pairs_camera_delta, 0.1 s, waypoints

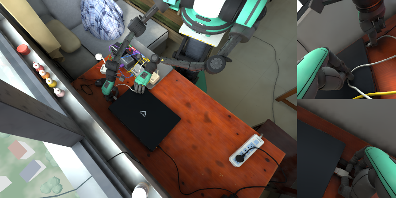R -220 -7 968, 23 52 82, -69 68 -24, 4, tips 19 33 107, 18 59 108, 7 45 62, -10 44 55, -22 42 51. L -73 -57 949, -24 69 68, 55 -48 69, 0, tips 14 -59 116, 21 -43 123, 4 -49 124, -12 -47 121, -27 -49 109. Base. Camera 878, -3 -41 -91

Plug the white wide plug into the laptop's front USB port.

R: position x=-1 y=+4 z=+1 rotation rx=-0.4 ry=+0.3 rz=+0.4 grip=-4 thumb thumb_x=+3 thumb_y=+27 thumb_z=-22 index index_x=+7 index_y=-26 index_z=-23 middle middle_x=+0 middle_y=+0 middle_z=-1 ring ring_x=+0 ring_y=+0 ring_z=+0 little little_x=+0 little_y=+0 little_z=-1 | L: position x=+1 y=+7 z=+13 rotation rx=+0.7 ry=+0.7 rz=-0.4 thumb thumb_x=+8 thumb_y=-29 thumb_z=-25 index index_x=-4 index_y=+25 index_z=-16 middle middle_x=+1 middle_y=+16 middle_z=-8 ring ring_x=+0 ring_y=+0 ring_z=+0 little little_x=+0 little_y=+0 little_z=+0 | base forward=+0 left=+0 turn_left=+0.0
